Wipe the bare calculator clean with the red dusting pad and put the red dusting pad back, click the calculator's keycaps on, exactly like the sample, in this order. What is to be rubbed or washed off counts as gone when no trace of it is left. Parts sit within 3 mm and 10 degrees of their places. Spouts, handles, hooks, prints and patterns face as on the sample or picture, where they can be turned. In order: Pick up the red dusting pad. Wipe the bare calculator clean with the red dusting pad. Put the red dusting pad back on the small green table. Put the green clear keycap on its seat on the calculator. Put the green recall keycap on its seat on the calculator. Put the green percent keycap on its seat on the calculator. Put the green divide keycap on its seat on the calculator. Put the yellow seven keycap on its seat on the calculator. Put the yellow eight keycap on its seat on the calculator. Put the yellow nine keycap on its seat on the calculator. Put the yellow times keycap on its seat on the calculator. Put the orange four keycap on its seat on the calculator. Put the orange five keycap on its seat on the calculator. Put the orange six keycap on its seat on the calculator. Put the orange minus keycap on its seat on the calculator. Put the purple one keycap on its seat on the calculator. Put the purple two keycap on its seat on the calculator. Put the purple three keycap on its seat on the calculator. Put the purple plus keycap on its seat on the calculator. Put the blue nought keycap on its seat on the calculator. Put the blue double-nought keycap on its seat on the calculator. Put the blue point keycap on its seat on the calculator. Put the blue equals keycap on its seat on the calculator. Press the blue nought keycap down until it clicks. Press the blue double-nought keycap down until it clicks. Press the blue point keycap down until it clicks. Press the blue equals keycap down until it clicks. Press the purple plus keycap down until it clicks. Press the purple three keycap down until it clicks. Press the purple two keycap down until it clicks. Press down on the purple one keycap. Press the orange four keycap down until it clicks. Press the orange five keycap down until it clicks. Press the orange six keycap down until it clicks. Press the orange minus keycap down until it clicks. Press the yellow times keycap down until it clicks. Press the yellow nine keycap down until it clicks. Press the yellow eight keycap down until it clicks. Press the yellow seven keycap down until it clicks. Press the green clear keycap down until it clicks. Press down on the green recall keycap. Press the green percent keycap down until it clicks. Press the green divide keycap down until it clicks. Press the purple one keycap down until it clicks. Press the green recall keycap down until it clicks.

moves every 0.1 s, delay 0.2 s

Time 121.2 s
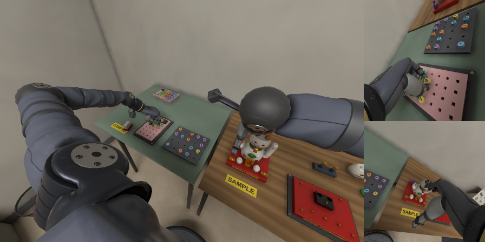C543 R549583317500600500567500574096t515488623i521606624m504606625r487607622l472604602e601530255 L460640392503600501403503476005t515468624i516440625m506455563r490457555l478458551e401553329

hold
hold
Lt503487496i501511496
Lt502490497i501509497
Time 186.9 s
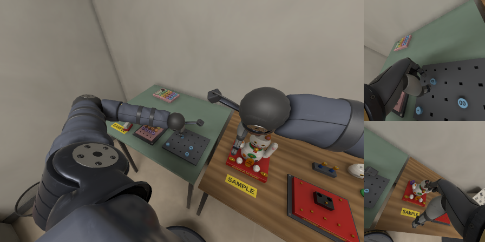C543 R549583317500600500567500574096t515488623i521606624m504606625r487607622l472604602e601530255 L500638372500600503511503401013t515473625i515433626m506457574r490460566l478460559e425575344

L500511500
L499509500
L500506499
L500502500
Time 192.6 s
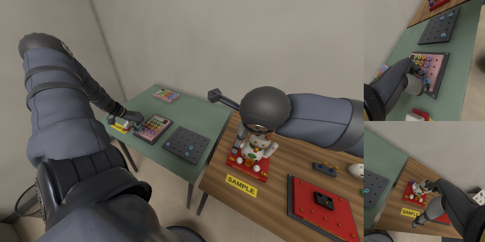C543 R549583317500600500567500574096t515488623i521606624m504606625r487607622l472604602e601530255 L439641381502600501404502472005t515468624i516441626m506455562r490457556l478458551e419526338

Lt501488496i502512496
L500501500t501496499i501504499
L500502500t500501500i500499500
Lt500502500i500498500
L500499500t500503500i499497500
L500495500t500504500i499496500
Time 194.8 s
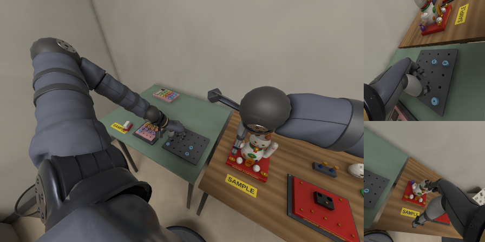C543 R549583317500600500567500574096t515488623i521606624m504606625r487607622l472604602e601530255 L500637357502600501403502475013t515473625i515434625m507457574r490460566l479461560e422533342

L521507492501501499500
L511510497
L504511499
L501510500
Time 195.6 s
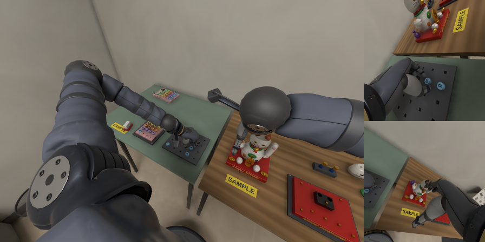C543 R549583317500600500567500574096t515488623i521606624m504606625r487607622l472604602e601530255 L513643353503600502403503476013t515473625i515434625m507457574r490460566l479461560e427544347

L499501500
Lt500495500i500503500
Lt500495500i500504500
L499501499500499500500t500495500
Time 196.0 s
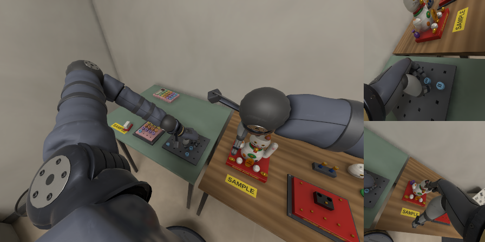C543 R549583317500600500567500574096t515488623i521606624m504606625r487607622l472604602e601530255 L513644353503600502403503476012t515472624i515434625m507457574r490460566l479461560e427544347

Lt500494499i500504500
Lt500494500i500504501
Li500499500
L500500500t501495498i501504498r500500499
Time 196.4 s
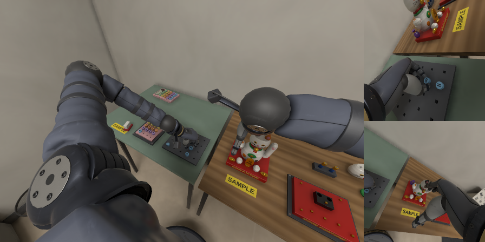C543 R549583317500600500567500574096t515488623i521606624m504606625r487607622l472604602e601530255 L513644352503600501403503475006t514468625i515438626m507457574r490460566l479461560e426545347

L500496500t502490496i502510496m500500497r500500497l500500498
L500491500t502487495i502516495e502489499
L500488500i502514496m500500497r500500497l501500497
L499486500m500500497r500500497l501500497
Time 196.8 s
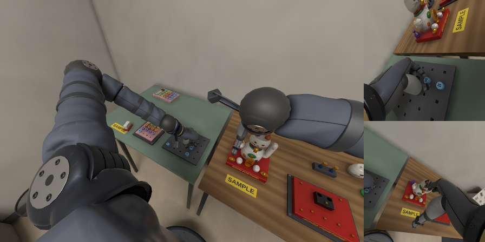C543 R549583317500600500567500574096t515488623i521606624m504606625r487607622l472604602e601530255 L512642352503600501403503475004t515467624i516439625m507456572r490460564l479461558e427542347

L490486503m500500497r500500497
L478488508m500500497r500500497l500500498
L466493513m500500497r500500497l500500498
L458498516
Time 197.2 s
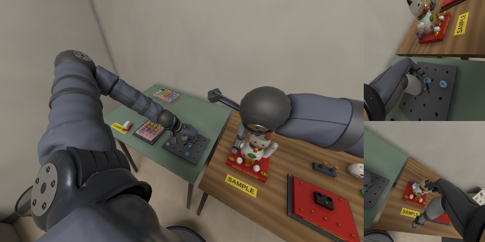C543 R549583317500600500567500574096t515488623i521606624m504606625r487607622l472604602e601530255 L508636354503600502403503475004t515467624i516439625m507456568r491460561l479461555e423535344

L454500517m500500497r500499497l500499498
L454500517
L454500517m500500497l500499498
L453501516
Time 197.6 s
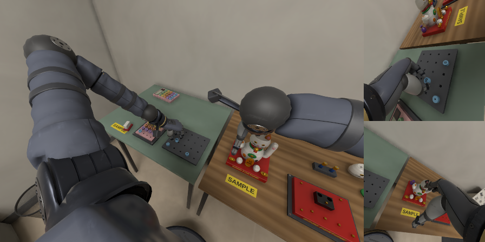C543 R549583317500600500567500574096t515488623i521606624m504606625r487607622l472604602e601530255 L489635361504600502403504475004t515467624i516439625m507456565r491460558l479460553e419525337

L453501516m500499498r499499499l500499499
L454500517
L454500517
L455501516r500498499
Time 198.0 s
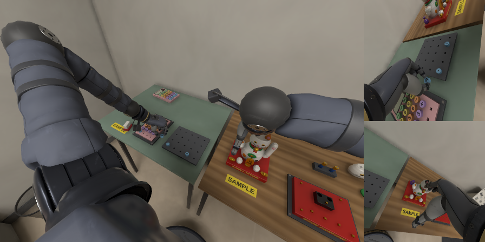C543 R549583317500600500567500574096t515488623i521606624m504606625r487607622l472604602e601530255 L468635369503600502403504475004t515467624i516439625m507455563r490459556l478459551e418520334

L457501515
L461501514
L472504510
L482508506
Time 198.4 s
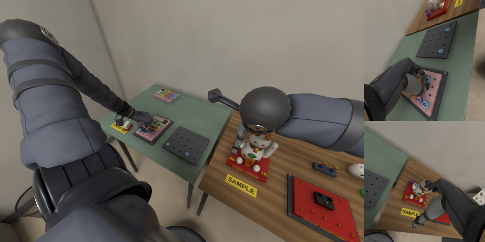C543 R549583317500600500567500574096t515488623i521606624m504606625r487607622l472604602e601530255 L449635376503600502403503475005t515467624i516439625m507455563r490457556l478459551e417520333

L490509503
L497508501
L500505500
L500502500
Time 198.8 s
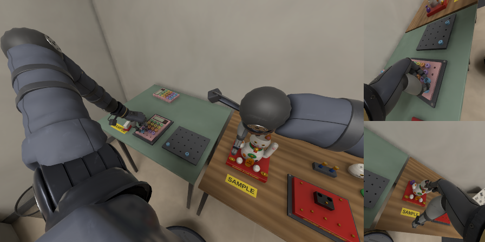C543 R549583317500600500567500574096t515488623i521606624m504606625r487607622l472604602e601530255 L444639377503600501403503475005t515467624i516439625m507455563r490457556l478459551e415524334

hold
L501500500
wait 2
L500500501
L500501502
L500503501
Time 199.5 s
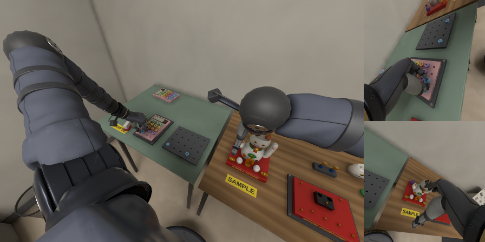C543 R549583317500600500567500574096t515488623i521606624m504606625r487607622l472604602e601530255 L444639377503600502403503475005t515467624i516439625m507455563r490457556l478459551e415525334

L500505500
hold
L500501500
hold
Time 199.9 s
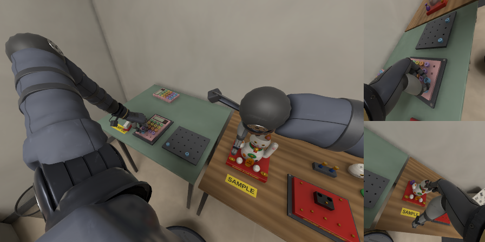C543 R549583317500600500567500574096t515488623i521606624m504606625r487607622l472604602e601530255 L444641378503600501403503475004t515467624i516439625m507455563r490457556l478459551e415526335

hold
L500501500t501494498i501507498
Lt500501500i500501500
L500501500t500502500i500498500
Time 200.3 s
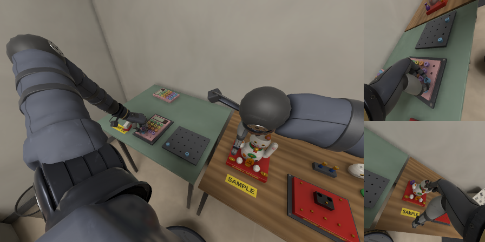C543 R549583317500600500567500574096t515488623i521606624m504606625r487607622l472604602e601530255 L444641378503600502403503475005t515467624i516439625m507455563r490457556l478459551e415527335

L500500500t500502500i500497500
L500495500t500503500i500497500
L501490499
L508489495m500501504r500501502l500501502
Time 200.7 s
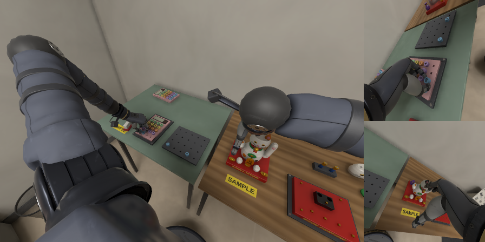C543 R549583317500600500567500574096t515488623i521606624m504606625r487607622l472604602e601530255 L444641378503600502403503475009t515470624i516436625m507455563r490457556l478459551e415526335

L518490490t500502500i499499500m500502507r500502506l500501503
L532494484m499501509r500501505
L542498478r500501503l501501505
L546499475m499499504r500502504
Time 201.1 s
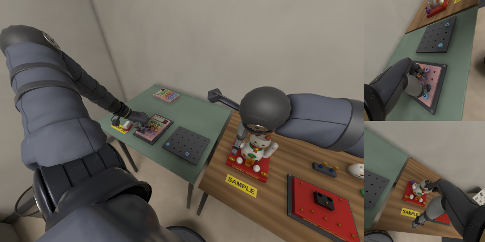C543 R549583317500600500567500574096t515488623i521606624m504606625r487607622l472604602e601530255 L452637374503600502403503475011t515472624i515434625m507457569r490459560l478460554e416521333

L547499475500501500500m500500502l501501504
L544500476m500500502l500500502
L539500479m500500502r500500502l500500502
L529504485l500500501
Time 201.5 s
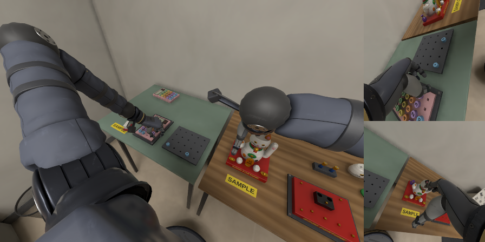C543 R549583317500600500567500574096t515488623i521606624m504606625r487607622l472604602e601530255 L472637363502600502403502476012t515473624i515434626m506457573r490461564l479461558e415522333

L519508490r500499501
L510510495r500499501
L503511498
L500510500
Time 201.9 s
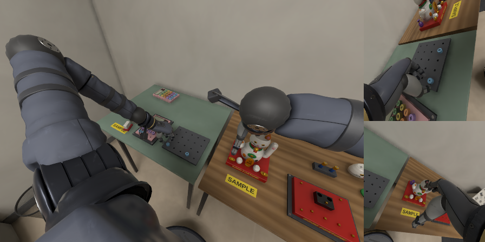C543 R549583317500600500567500574096t515488623i521606624m504606625r487607622l472604602e601530255 L481640358502600501403502476012t515473624i515434626m506457574r490460565l479461559e414528335

L500509500
hold
hold
L500500500
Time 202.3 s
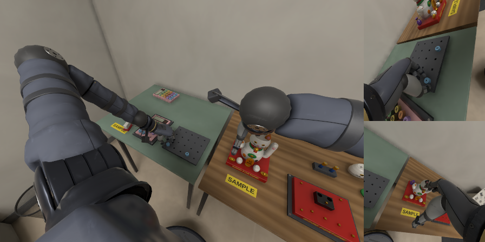C543 R549583317500600500567500574096t515488623i521606624m504606625r487607622l472604602e601530255 L481643358502600502403503476012t515473624i515434626m506457574r490460566l479461559e413532336

hold
Lt500496500i500505500
Li501506500
L501500499500499500500i501506500
Lt500496500i501506500
Lt501499500i500503499
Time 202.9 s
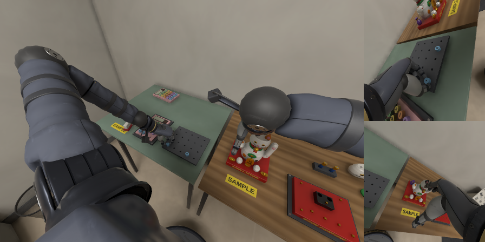C543 R549583317500600500567500574096t515488623i521606624m504606625r487607622l472604602e601530255 L481643358502600502403503476007t515470624i516439626m506457574r490460566l479461559e412533336

Lt501493498i501508497m500500499r500500499l500500499
Lt502488496i502512495m500500497r500500497l500500497
L499496500t502486495i502513495l501500497
L499490500t502486496i502513496m500500497r500500497
